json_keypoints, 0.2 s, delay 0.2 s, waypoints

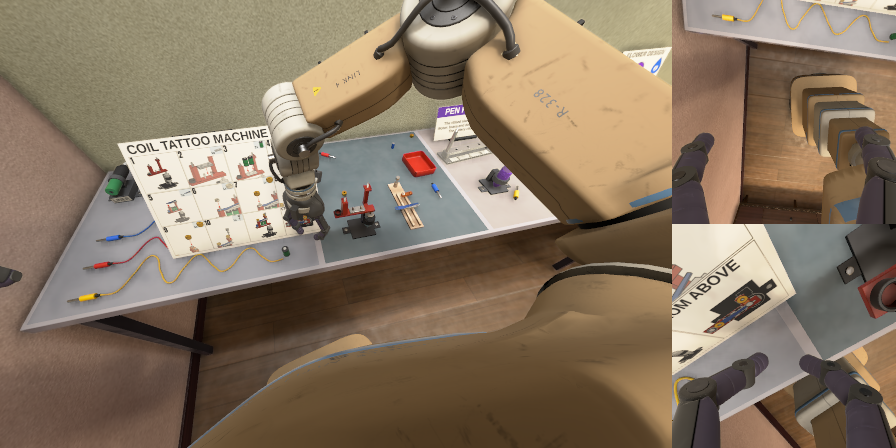R 406 -88 890, 0 1 -100, -71 -71 0, 28, tips 0 -23 146, 0 22 146. L 283 296 1166, 0 0 -100, 0 -100 0, 126, tips 0 75 146, 0 -74 147. Base. Camera 89 -31 1356, 55 -23 -81, -38 -92 0
{"right": {"points": [405.8, -88.5, 1009.6, 422.6, -70.9, 889.7, 388.7, -104.8, 889.5], "thumb": [0.0, -22.6, 145.9], "index": [0.0, 22.0, 146.3]}, "left": {"points": [283.1, 296.1, 1286.2, 282.9, 223.4, 1166.0, 282.9, 369.5, 1166.4], "thumb": [0.0, 74.6, 146.0], "index": [0.0, -74.0, 146.6]}, "base": [0.0, 0.0, 0.000]}

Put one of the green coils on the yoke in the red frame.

{"right": {"points": [406.3, -81.1, 1010.0, 423.2, -63.8, 890.0, 389.1, -97.8, 889.9], "thumb": [0.0, -22.7, 145.9], "index": [0.0, 22.1, 146.3]}, "left": {"points": [283.6, 305.6, 1283.7, 283.6, 232.7, 1163.6, 283.6, 378.8, 1163.8]}, "base": [3.0, 60.5, -0.001]}
